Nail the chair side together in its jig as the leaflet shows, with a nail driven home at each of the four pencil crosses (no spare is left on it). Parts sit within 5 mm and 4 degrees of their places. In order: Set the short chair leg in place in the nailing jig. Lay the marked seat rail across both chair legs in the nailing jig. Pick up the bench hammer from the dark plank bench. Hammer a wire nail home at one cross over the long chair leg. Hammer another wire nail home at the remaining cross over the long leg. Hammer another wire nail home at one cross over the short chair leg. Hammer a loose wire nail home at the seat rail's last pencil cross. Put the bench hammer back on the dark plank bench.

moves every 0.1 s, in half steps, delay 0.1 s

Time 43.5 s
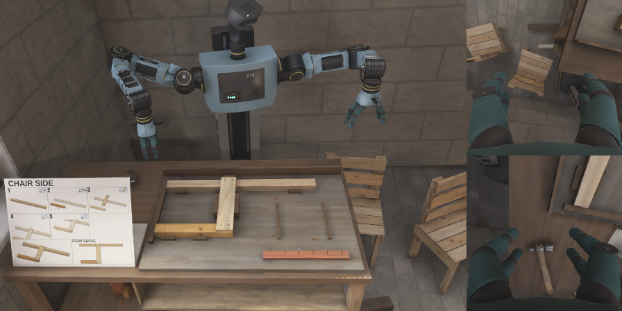C538 R398735566500600500509500400075t519455631i519545631m481545631r481455631e370671637 L607720563500600500400500491112t519566631i519434631m481434631r481566631e619688635

B505503452
B504503459
B503502466
B503502474
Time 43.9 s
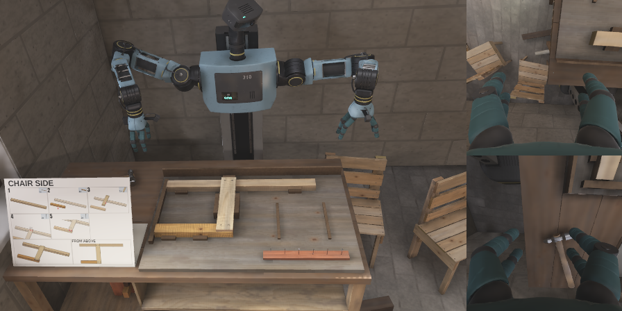C538 R389735577500600500496500400075t519455631i519545631m481545631r481455631e371671651 L597720547500600500400500504112t519566631i519434631m481434631r481566631e618688617

B502501482
B501501490
hold
hold
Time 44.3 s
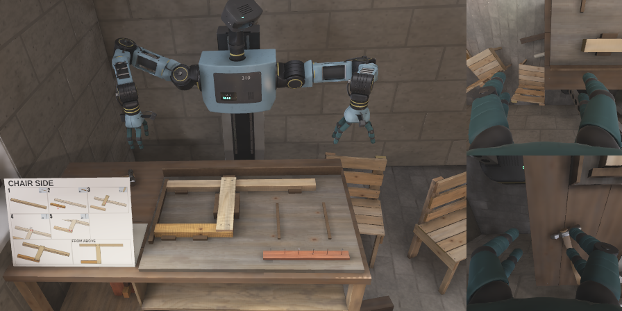C538 R387735580500600500492500400075t519455631i519545631m481545631r481455631e371671655 L593720542500600500400500508112t519566631i519434631m481434631r481566631e617688612

hold
hold
R496500499500508500500t500506500i500495500m500495500r500505500
R493500496498518499500
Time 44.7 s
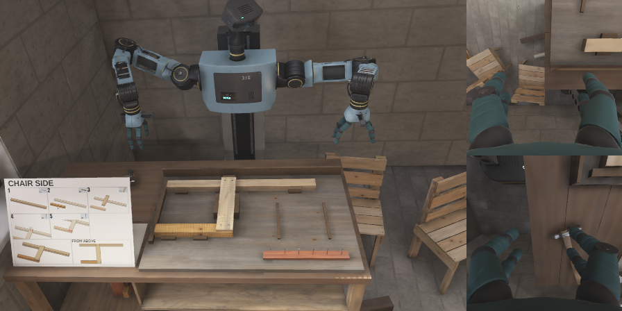C538 R387735580500600500491500400073t519456631i519545631m481545631r481456631e371671655 L593720543500600500400500508112t519566631i519434631m481434631r481566631e617688612

R487502491498536499500t500506500i500495500m500495500r500505500
R482504487498552499500t500505500i500495500m500495500r500505500
R477506483497562500500i500495500m500495500r500505500
R476506482496568499500t500506500i500492500m500492500r500509500
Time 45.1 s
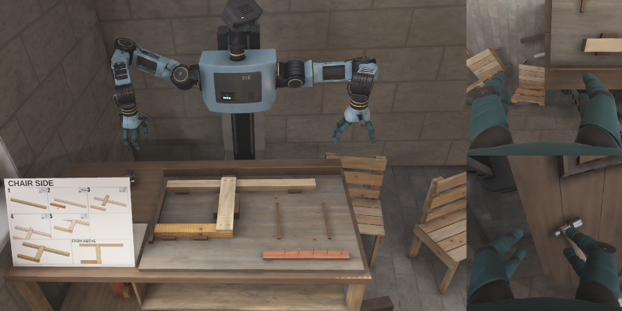C538 R384736578500600499469500405061t519462631i519540631m481540631r481461631e371671654 L593720543500600500400500508112t519566631i519434631m481434631r481566631e617688612

R474506481496570499500t500501500i500497500m500497500r500502500
R476506482497570497500i500499500m500499500
R476508482498570499500
R476508482500572497500
